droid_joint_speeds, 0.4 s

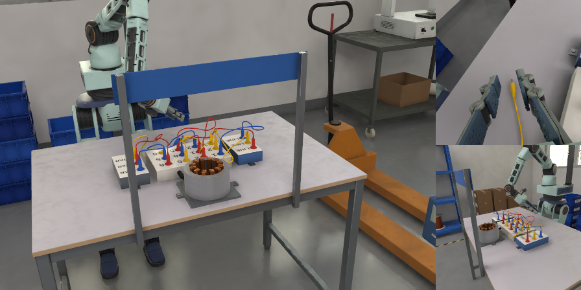R joints -22 55 -22 107 62 76 9, 360 209 928, -46 63 -62, 80 59 1, 30. Torso joints 450. Base. Camera 1983 -203 1546, -86 31 -41, 35 94 -3

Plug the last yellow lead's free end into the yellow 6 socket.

[0.07, 0.39, 0.08, -0.17, 0.19, -0.08, -0.17, 0.78, 0.002, 0.000, 0.000, 0.000]
